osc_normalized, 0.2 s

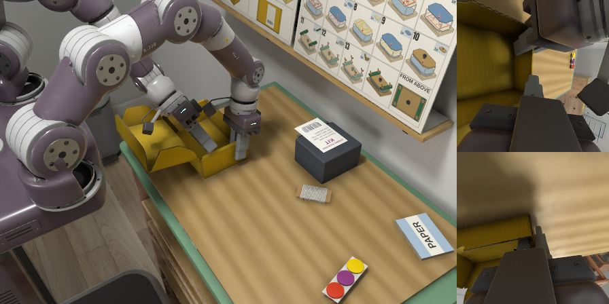R 473 -115 44, -21 -7 -98, 1 -100 7, 14. L 401 -103 92, 32 -67 -67, -12 -73 67, 0. Base. Camera 43 -857 814, 35 66 -67, 85 -52 -6

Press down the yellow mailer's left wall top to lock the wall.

[0.003, -0.004, 0.000, 0.003, 0.001, 0.009, 0.75, 0.000, 0.000, 0.000, 0.000, 0.000, 0.000, 1.00, 0.000, 0.000, 0.000]
